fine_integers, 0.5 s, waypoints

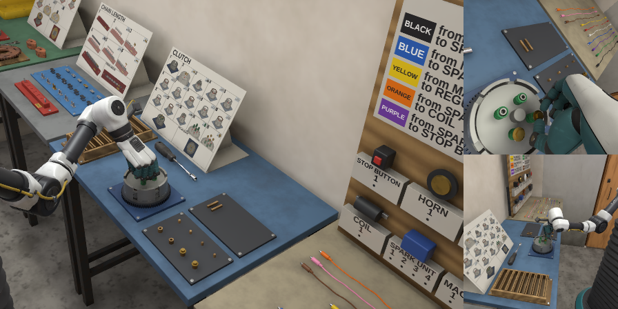R 515 -323 954, 1 8 -100, -18 -98 -8, 5, tips 17 32 106, 18 62 108, 6 44 74, -10 41 66, -21 39 60. Base. Camera -544 -845 1852, 80 20 -57, 28 -96 7
51483,-32316,95429,-30510,2803,-80,528,1726,3237,10622,1792,6172,10777,650,4358,7424,-958,4054,6590,-2127,3892,5955,0,0,0

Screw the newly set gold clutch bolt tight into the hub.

51625,-32651,95358,-28449,-11650,371,529,1729,3215,10655,1786,6157,10776,569,4367,7415,-959,4057,6607,-2070,3890,5954,-1,-2,0
